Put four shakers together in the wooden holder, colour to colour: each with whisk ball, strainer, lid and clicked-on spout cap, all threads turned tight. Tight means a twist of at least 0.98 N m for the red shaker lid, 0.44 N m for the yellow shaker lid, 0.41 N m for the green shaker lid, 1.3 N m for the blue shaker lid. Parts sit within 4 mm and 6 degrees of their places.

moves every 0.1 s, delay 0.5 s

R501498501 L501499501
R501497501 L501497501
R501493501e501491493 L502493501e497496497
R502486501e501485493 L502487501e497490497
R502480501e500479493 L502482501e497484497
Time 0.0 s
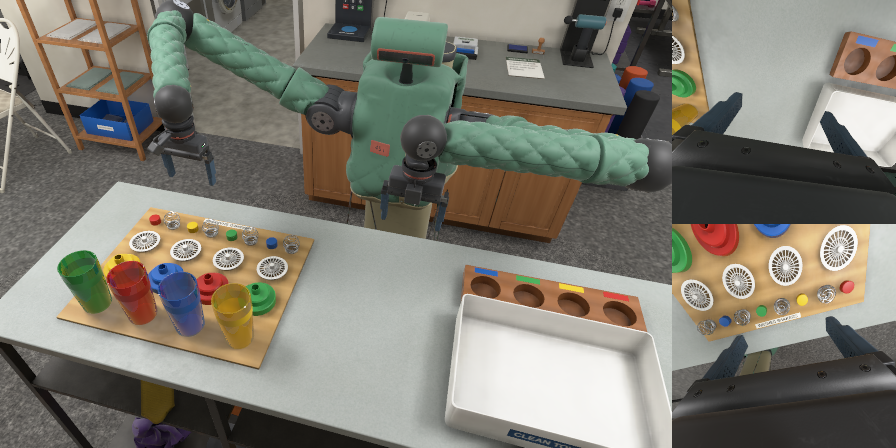C543 R409694503500600500405500530110e383633627 L546681447500600500595500470110e670647459

R502477501e500476493 L501477501e496481497
R501473501e501474493 L501473501e495479498
R501472501e502474494 L501473501e496479498
R501475501e501476493 L502476501e496481498
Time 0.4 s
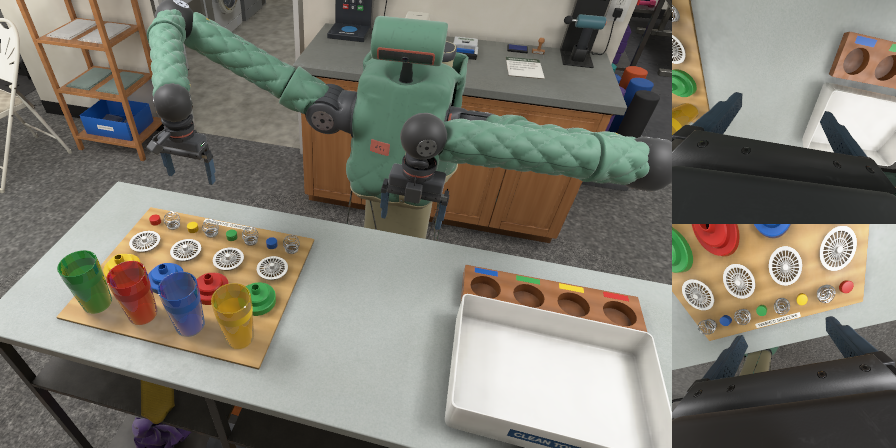C543 R409691503500600500405500530110e383631627 L546678447500600500595500470110e670644459

R502478501e500477493 L502478501e496482497
R502478501e500477493 L501478500e496481497
R501477501e501476493 L501477500e496480497
R501479501e501477493 L502480501e497482497
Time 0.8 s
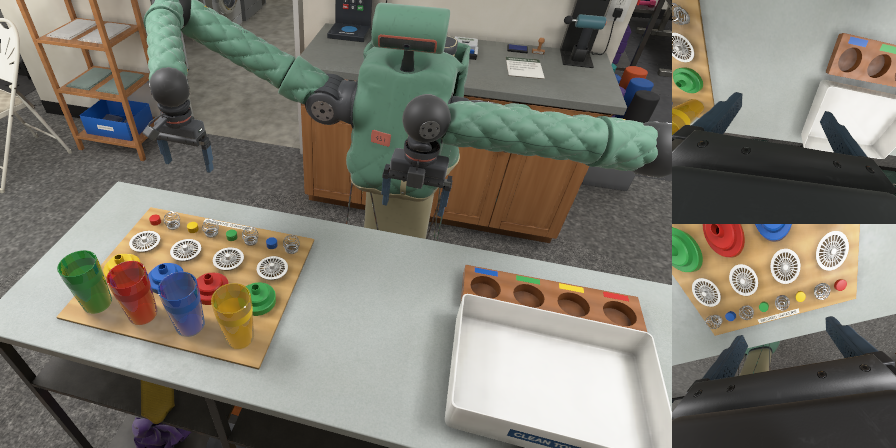C543 R409680503500600500405500530110e383621627 L546667447500600500595500470110e670634459

R502478501e501477493 L502479502e497482497
R502479501e500477493 L502479501e496482497
R501480501e500477493 L502480501e496483497
R501478501e501476493 L501478501e496482497
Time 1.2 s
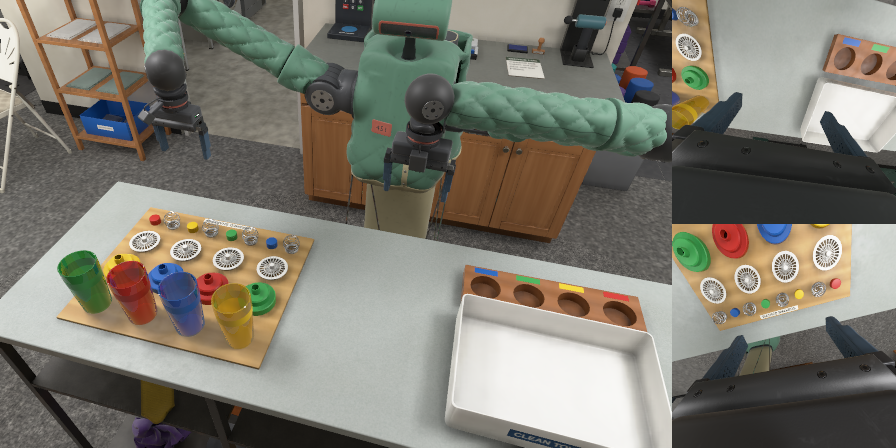C543 R409671503500600500405500530110e383612627 L546658446500600500595500470110e670625459

R502477501e501476493 L501478501e496481497
R502478502e500477493 L502479501e496482497
R501478502e500477493 L502479501e497482497
R501477501e501476492 L502478501e496481497
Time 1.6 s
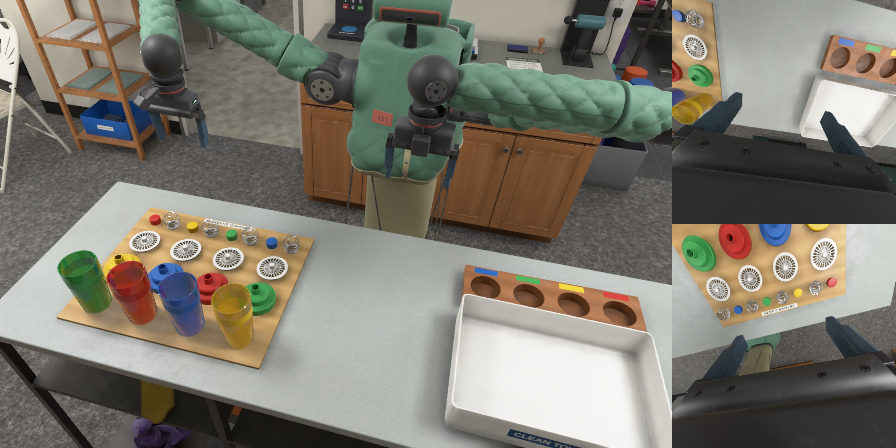C543 R409663503500600500405500530110e383603627 L546649447500600500595500470110e670616459

R502480501e501477492 L502480501e496482497
R502483501e500478492 L501483501e496483497
R502488501e499482492 L501488501e497488496
R501493501 Le497495497
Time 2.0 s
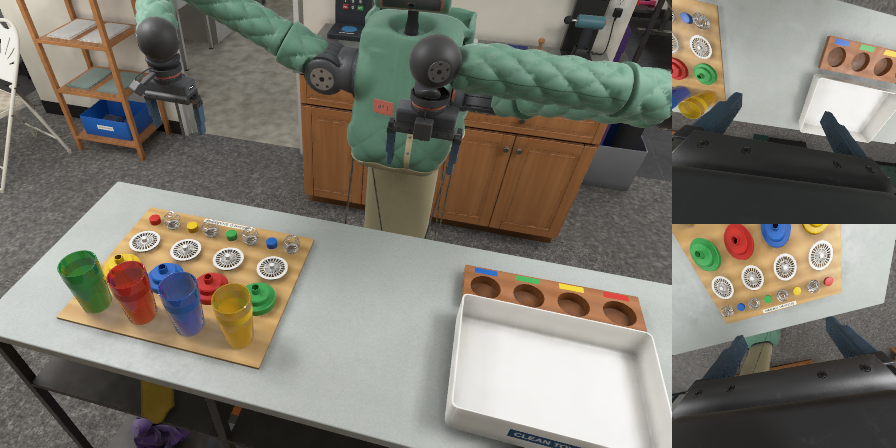C543 R409653503500600500405500530110e383594627 L546640447500600500595500470110e670607459

hold
hold
hold
hold
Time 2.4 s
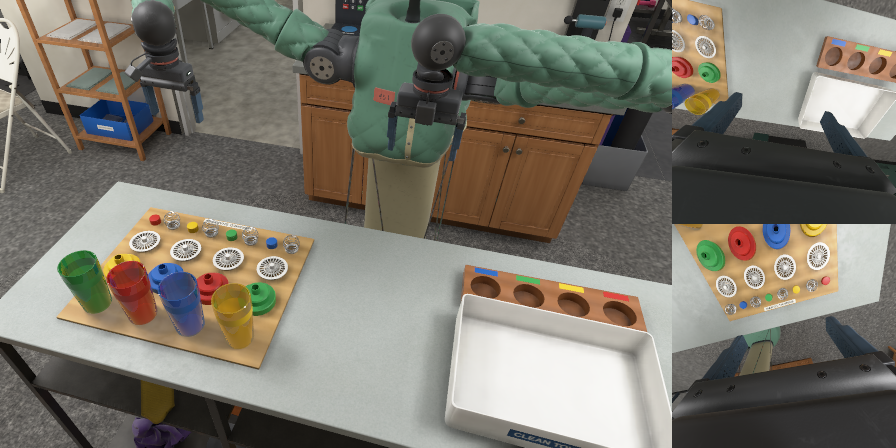C543 R410646503500600500405500530110e382586627 L546633447500600500595500470110e670599459

hold
B498501507
B493503520
B488505535
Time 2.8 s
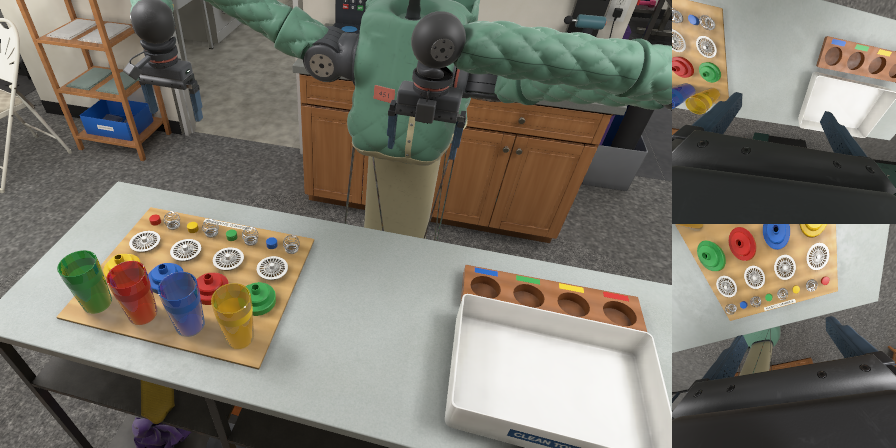C543 R409646503500600500405500530110e382586627 L546633447500600500595500470110e670599459

B483507547
B479508558
B477509565
B476510571
B475510572
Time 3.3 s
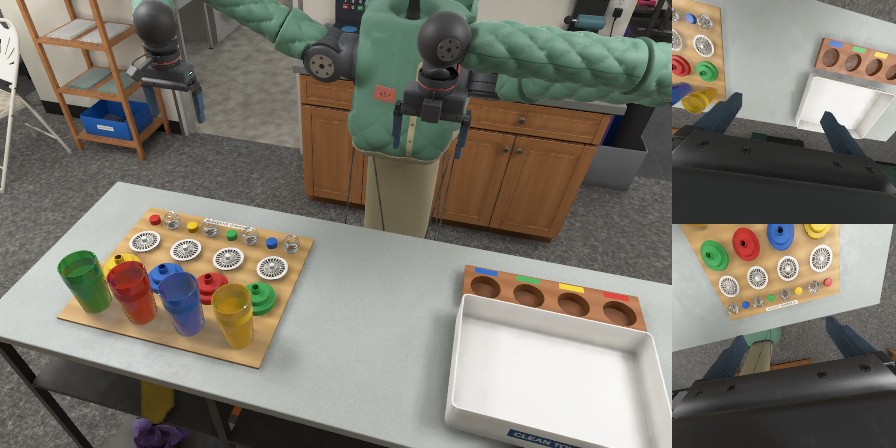C543 R414647498501600500403501526110e384586619 L553633447501600500597500474110e681599468

L499499500 B476509568
B479509561
B483508551
B487506539
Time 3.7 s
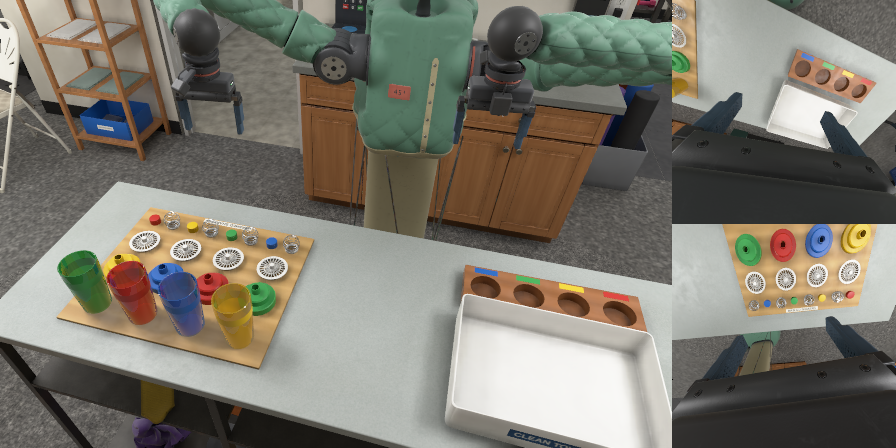C543 R444646481500600500400500508110e391586592 L590633457500600500600500492110e712599502

B492503524
B497501510
hold
hold
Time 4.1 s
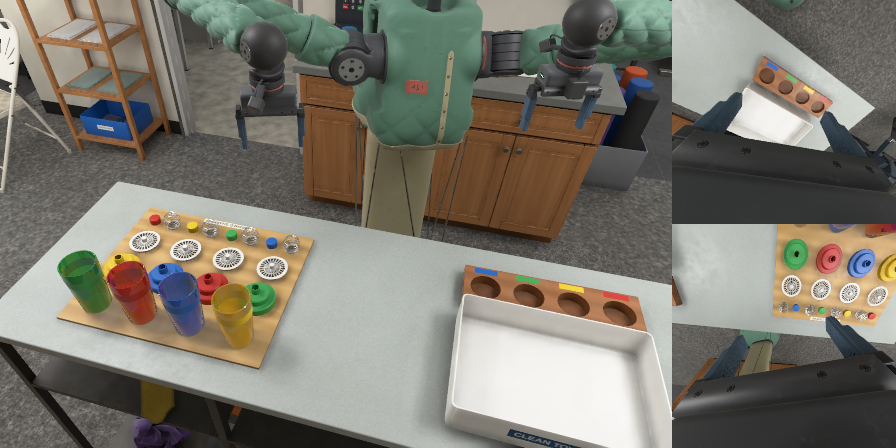C543 R477646469500600500401500488110e402586568 L625633474500600500599500512110e734599539

hold
hold
hold
hold
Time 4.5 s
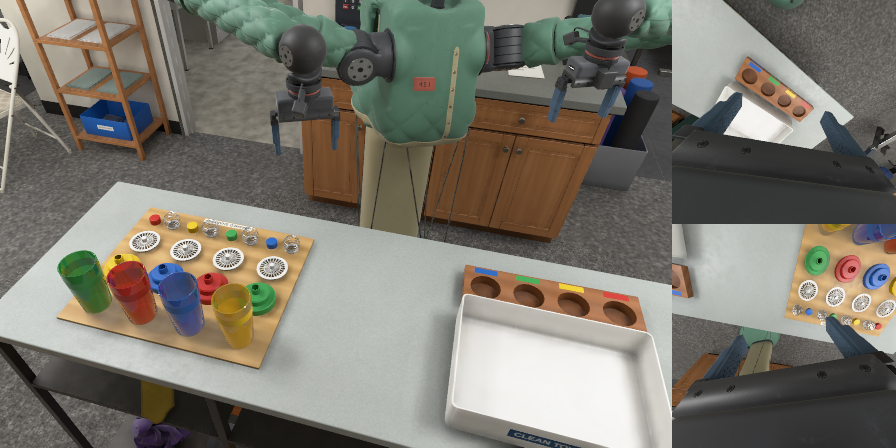C543 R488646466500600500402500482110e406586563 L635633480500600500598500518110e739599548

hold
hold
R500499501 L500499501
hold
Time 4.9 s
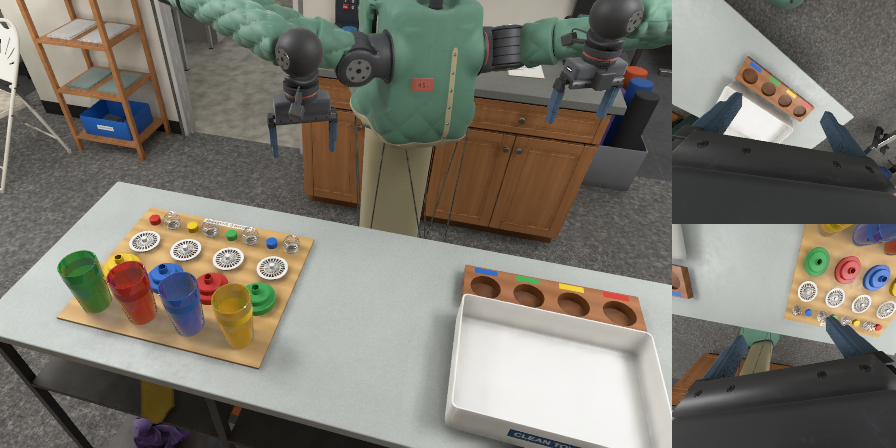C543 R487646465500600500402500482110e406586563 L634633479500600500598500518110e739599548

R499497502
R498496501499501500500
R496497500499502500500
R493497500499503500500
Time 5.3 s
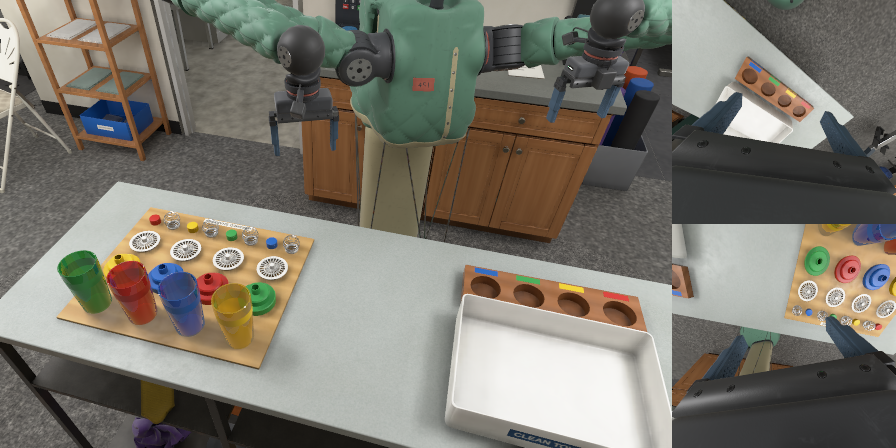C543 R487646466500600500402500482110e406586563 L635633479500600500598500518110e739599548

R491496499499503500500e502497499
R489496498499504500500e503495500
R488495498499504500500e502497500
R486495498499505499500e500500501
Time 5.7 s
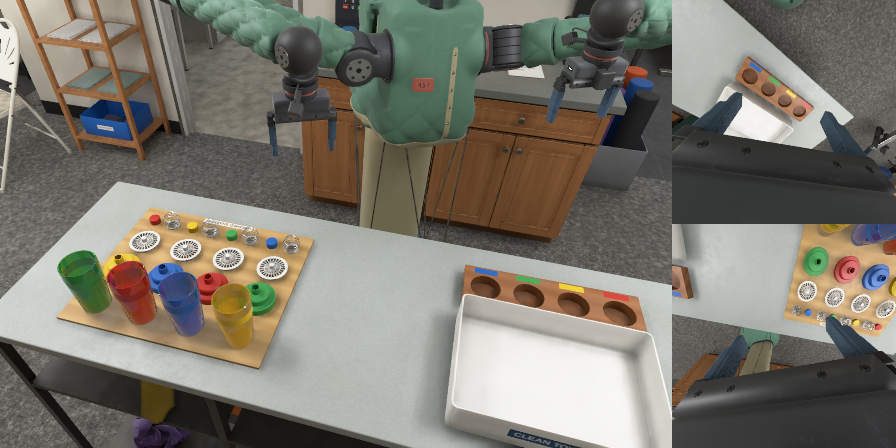C543 R486646465500600499401500483110e405587564 L635633480500600500598500518110e739599548

R485495498499505499500e499500501
R482495498499506500500e498501502
R480495498498506500500e499501503
R479496497498507500500e498502504
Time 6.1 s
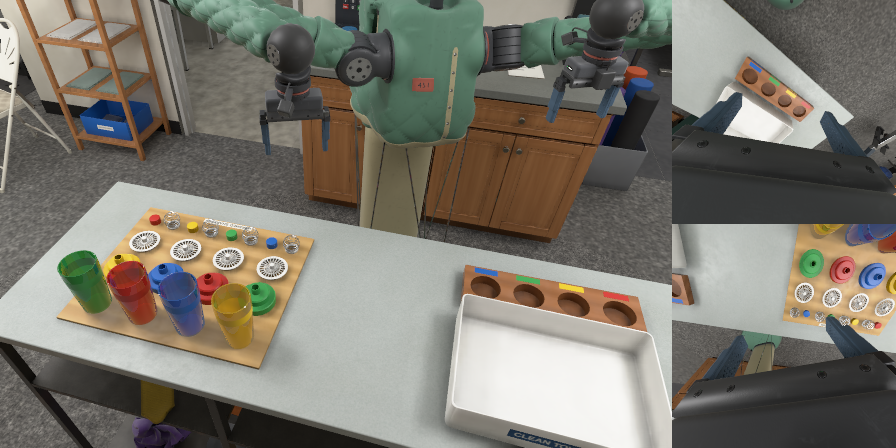C543 R482645464500600498401500489110e404588566 L634633480500600500598500518110e739599548

R477494497498508499500e498502504
R476495497498508499500e498502504
R475496498498508499500e497504504
R473497498498508499500e497505505
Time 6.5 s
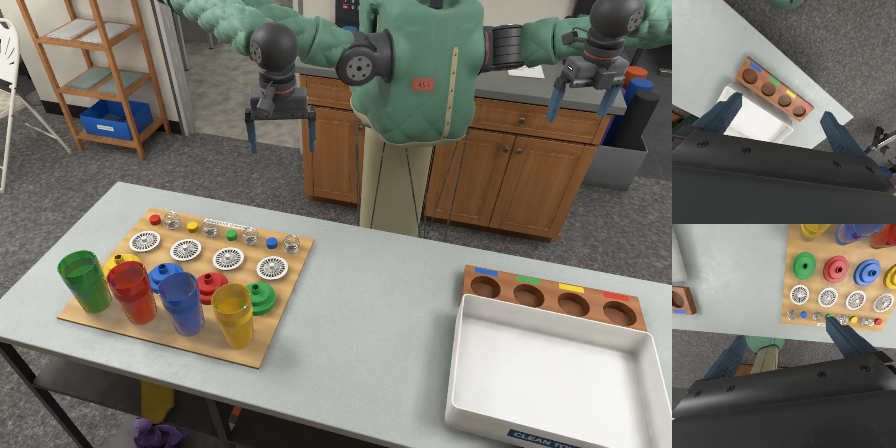C543 R474644462501600497400501497110e402590570 L635633480500600500598500518110e739599548

R470497498498509499500e497505505
R469497499499509499500
R469497499499509499500
R468499499498510499500
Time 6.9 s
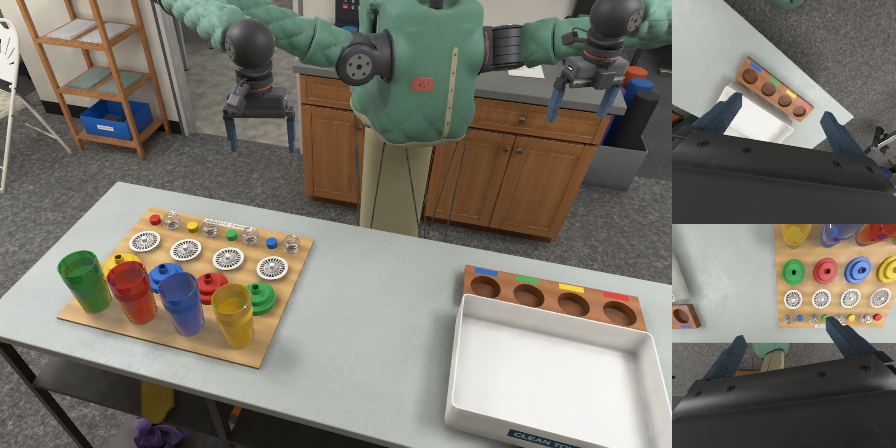C543 R463642460503600494400503509110e399593575 L635633480500600500598500518110e739599548

R467501500498511499500e496508505
R466502501499511498500
R466502501499510498500
R466504501499510498500e494514502
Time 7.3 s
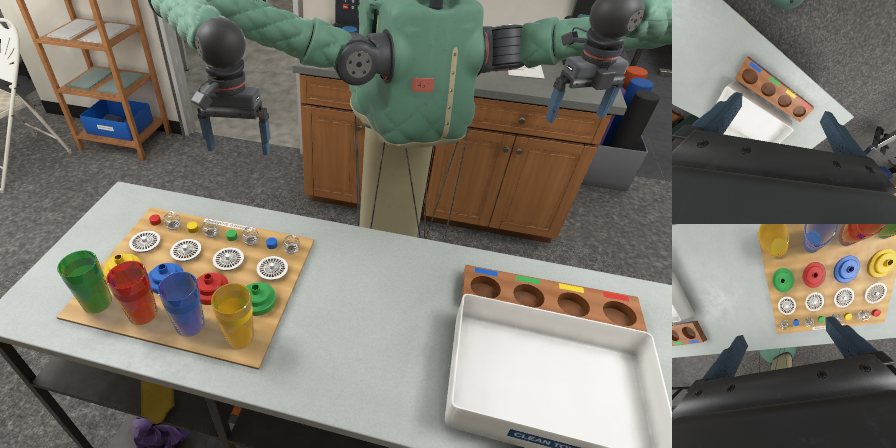C543 R450642459504600491403506522110e396598580 L634633480500600500598500518110e739599548

R466505501499511498500e494516501
R465507501499511499500e494517500
R466508502500511498500e494519499
R468509502500510498500e494520498
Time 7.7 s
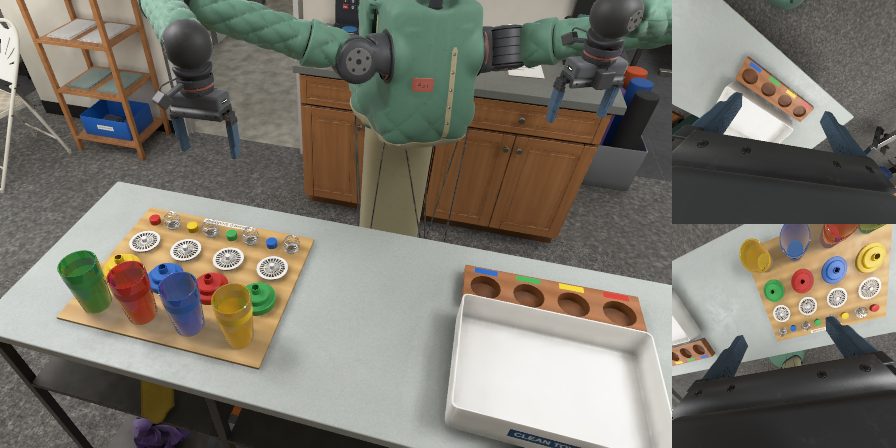C543 R435643458505599488408509537110e393603586 L635633480500600500598500518110e739599548

R467511502500511498500e494522497
R469512502500511498500e494522496
R470514502500510498500e494524495
R470515501501510498500e494526493
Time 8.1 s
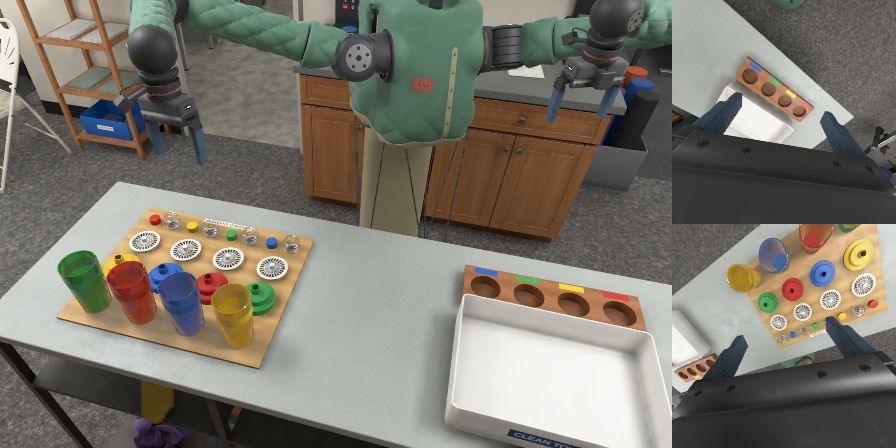C543 R419646458507599486415513551110e390610589 L634633480500600500598500518110e739599548

R472515501501510498500e495525491
R473516500501510498500e495526491
R474517500501510498500e495528490
R476517500501509498500e496525489
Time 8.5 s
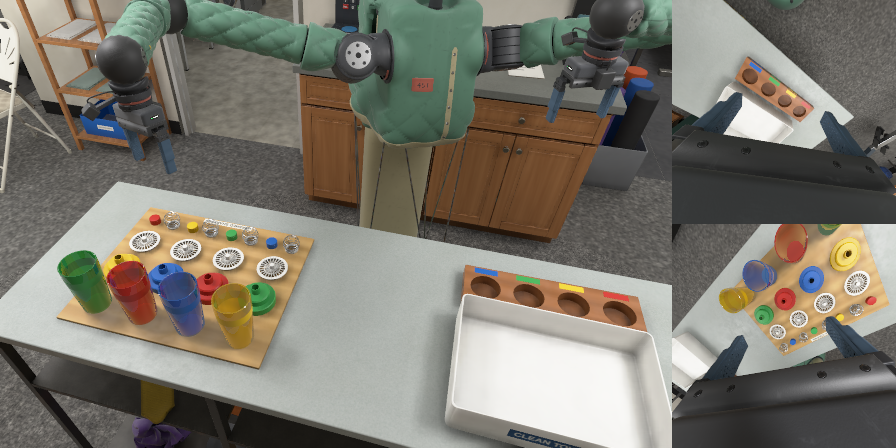C543 R405652458509599485425516564110e388617592 L635633480500600500598500518110e739599548

R477518499501509498500e497524488
R479518499502509499500e498523488
R481518498502509499500e498524485
R482518497502509499500e499522486
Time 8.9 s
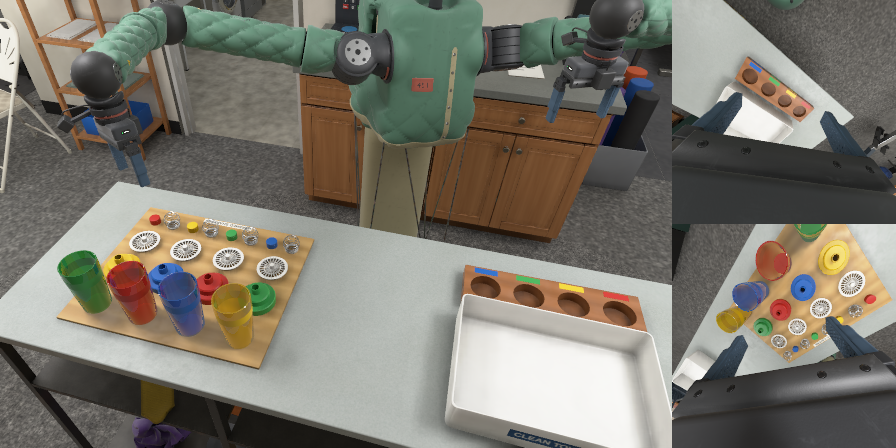C543 R392660457510598485436518575110e386626591 L634633480500600500598500518110e739599548

R482517497502509499500e499521484
R484518497502508499500e500520485
R486516496502507499500e501516484
R486517497502508500500e500519481
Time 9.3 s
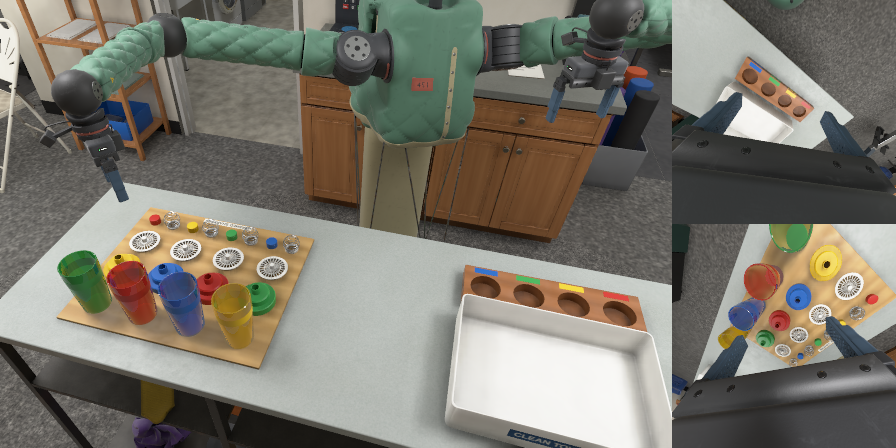C543 R382669456511598486448518584110e385634589 L634633480500600500598500518110e739599548

R487514495502507500500e501517482
R488514494502507500500e501516480
R490514495502507500500e502513480
R491511495502507500500e502510482
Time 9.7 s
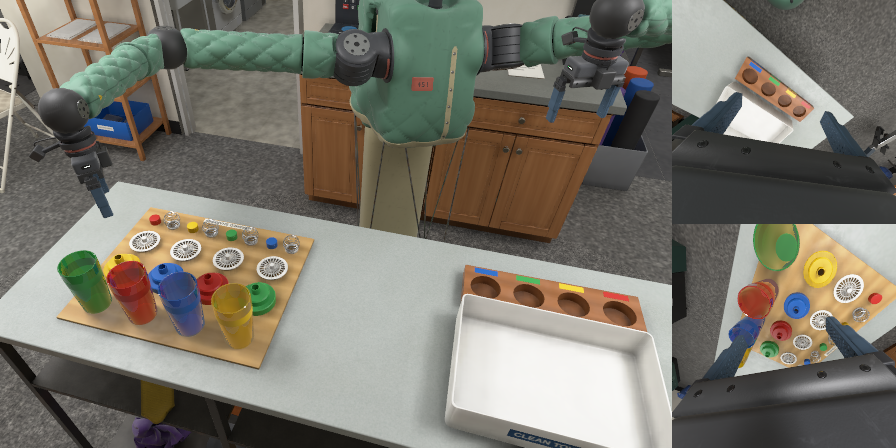C543 R374678454512599488459516590110e384640586 L634633480500600500598500518110e739600548

R491510495502506501500e502509480
R491508494502506501500e503509480
R492508495502506501500e503508480
R492507495502506501500
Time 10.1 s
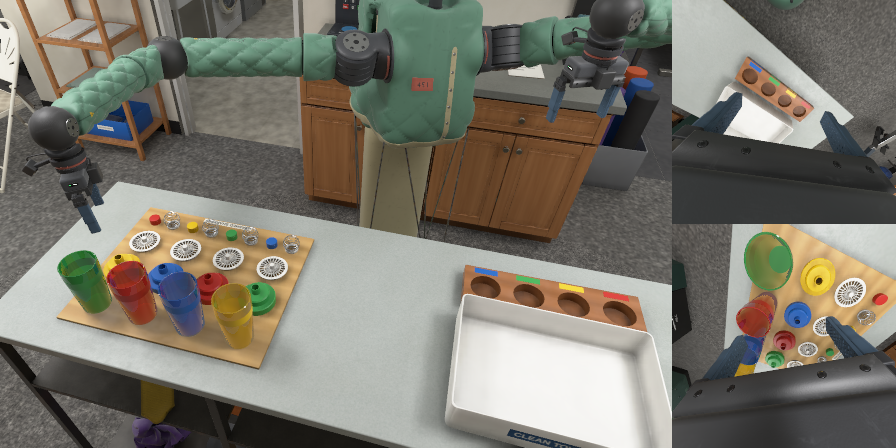C543 R368685452512599490470513594110e385645581 L634633480500600500598500518110e739599548

R493506495502505501500
R494504495502505502500
R494503496502505502500
R494502496501504501500
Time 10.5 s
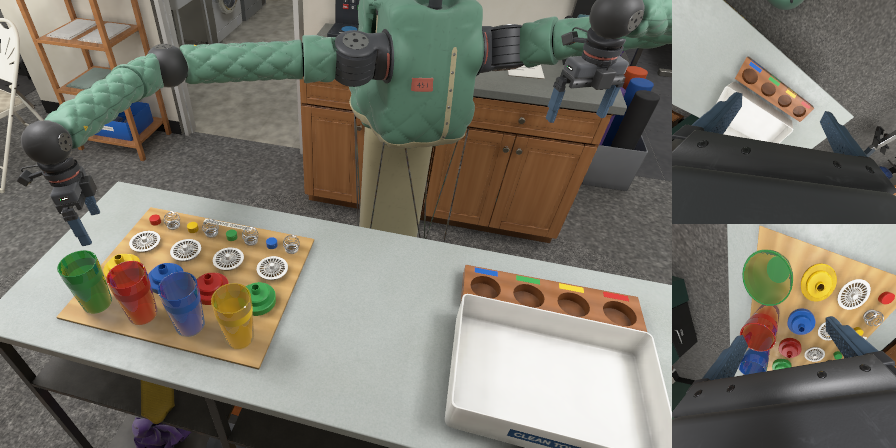C543 R364690449510599492479510597110e385648576 L635633480500600500598500518110e739600548

R495501496501504501500
R495500496502504502500
R495499496501504502500e505502482
R495499496501504502500e504501483
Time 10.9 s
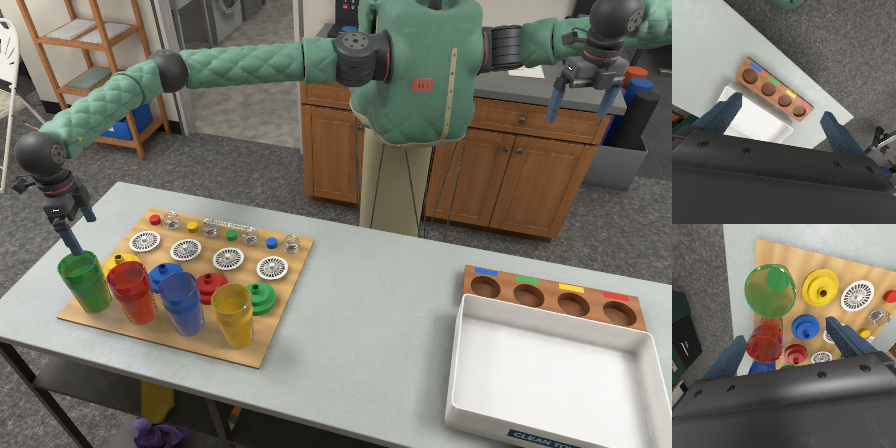C543 R360693446508600495487506599110e386650571 L634633480500600500598500518110e739600548

R495499497501504502500e504502483
R496498498501503502500e504504483
R496497498501503502500e504499485 Le496501494
R497497498501503501500e504497485 Le496501495
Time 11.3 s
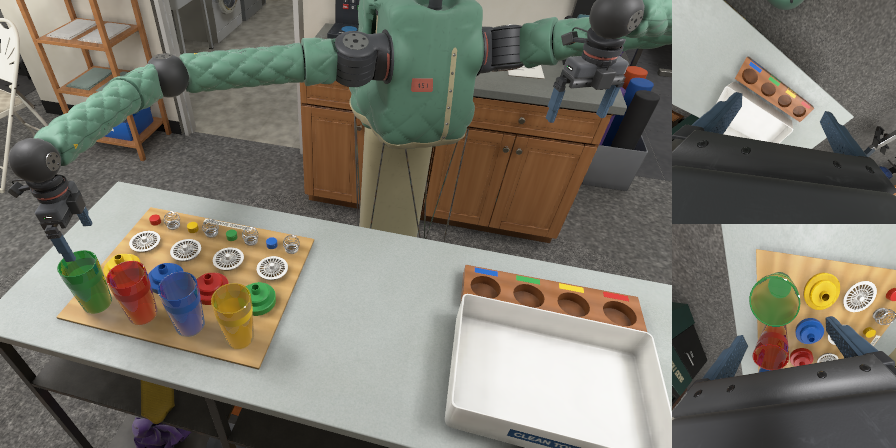C543 R357695443506600497493503600110e387650568 L635633480500600500598500518110e739599548

R496496498501503502500
R495495498501504502500
R495494498
R498496499500502501500
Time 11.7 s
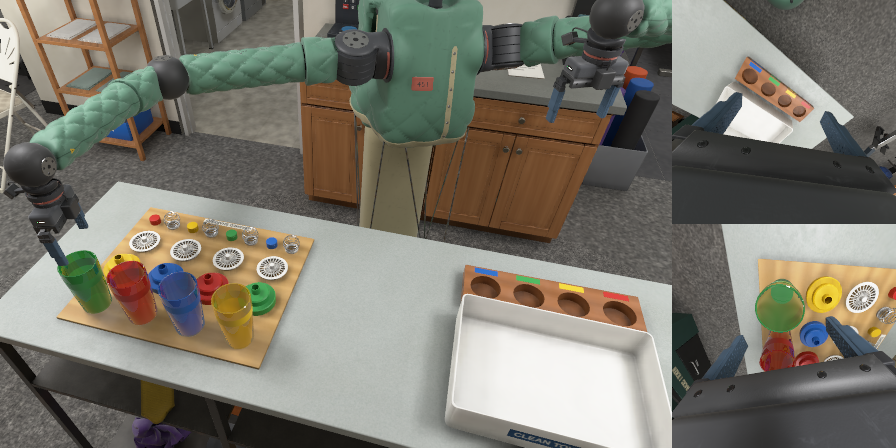C543 R355695442503600498498502600110e388650565 L635633480500600500598500518110e739599548

R499498501
R499497501500501501500
R499497501
hold
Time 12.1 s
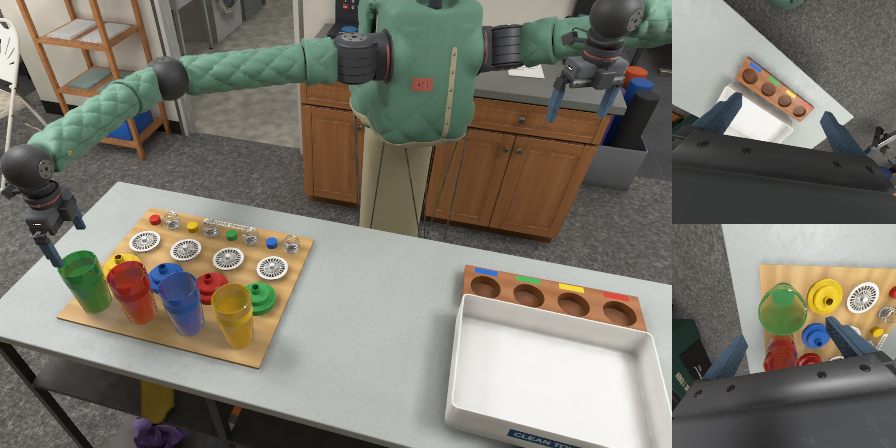C543 R353694440501600499502500600110e389649562 L635633480500600500598500518110e739599549

R501497501500501500500
hold
hold
hold
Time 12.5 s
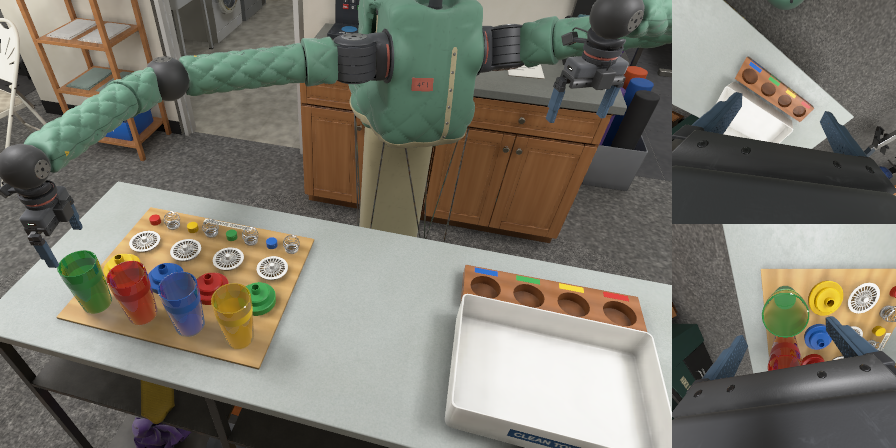C543 R352694440500600500504500600110e389649562 L634633480500600500598500518110e739599549

hold
hold
R502496503
hold
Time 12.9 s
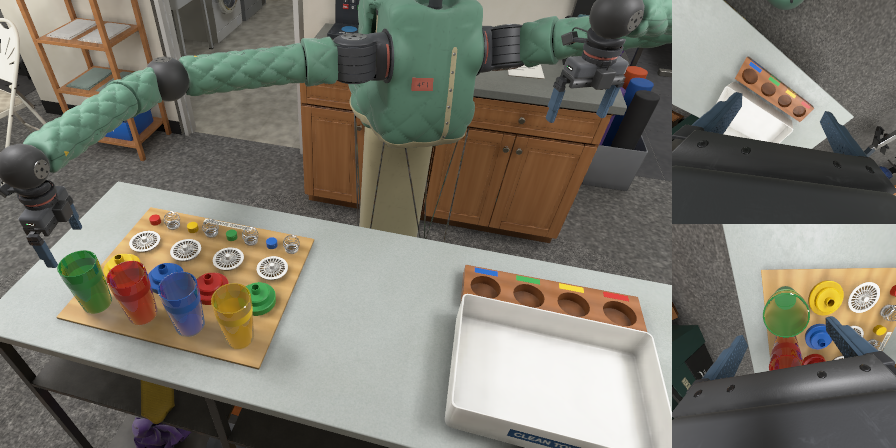C543 R352694440500600500505500600110e389649561 L635633480500600500598500518110e739599549

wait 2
L504502501500498503500
L507506501501496506500
L511511501502494509500
L513515500502493512500
L514517500503491514500
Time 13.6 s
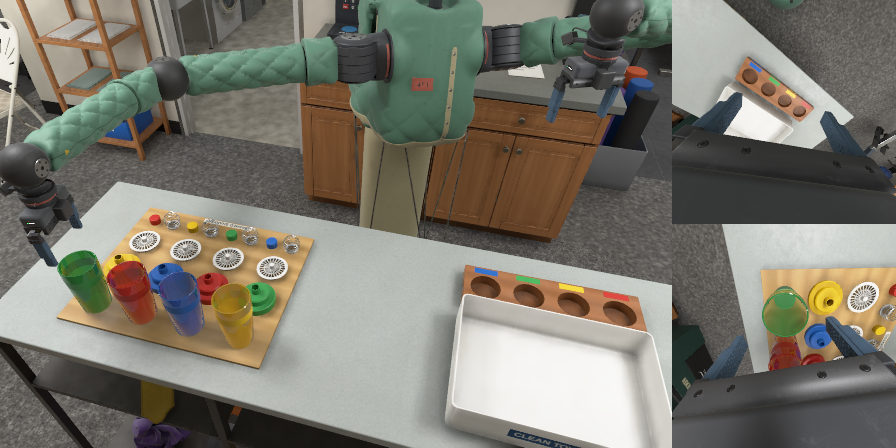C543 R352693440500600500505500600110e389649562 L635633480500600500598500518110e739599549

L514517500503490515500
L514517499503489515500
L513516499503489515500
L513517499502489515500
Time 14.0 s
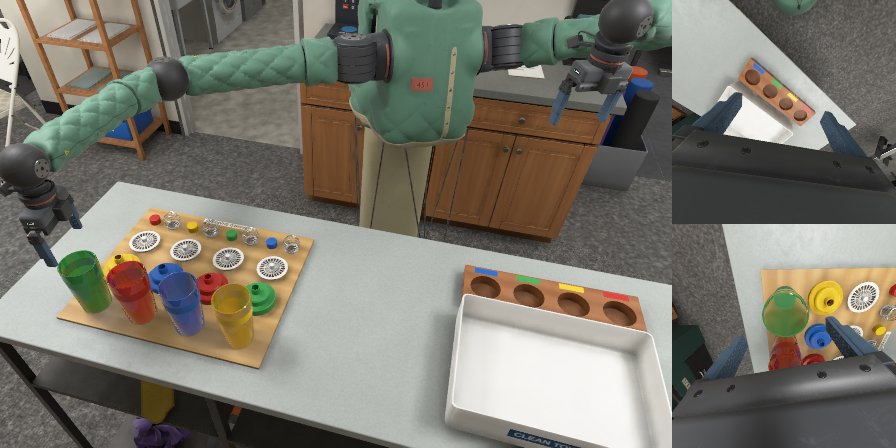C543 R352694440500600500505500600110e389649562 L637637479490599502596510525110e746607553

L512517499502490515500e514524517
L513516498503489515500e513522518
L512516498503489515500
L512517497502489515500
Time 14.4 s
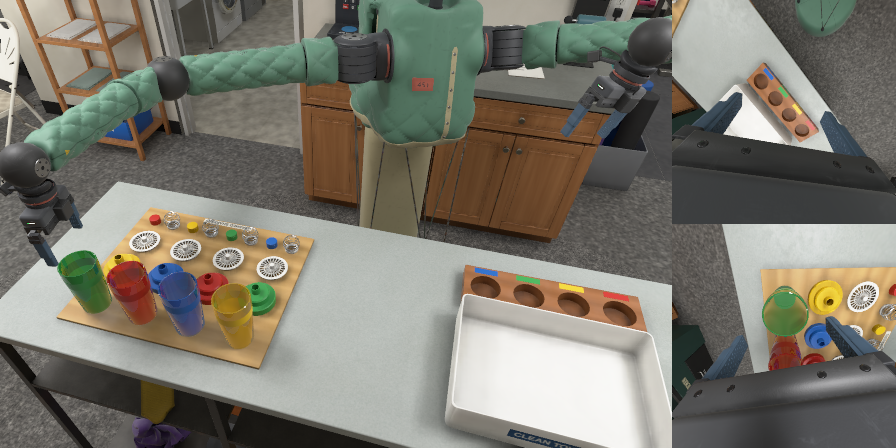C543 R352693440500600500505500600110e389649562 L643645478468595503587529540110e755619561

L512516496502489515500
L512516496502488515500
L511516496502488514500
L511516496502488514500
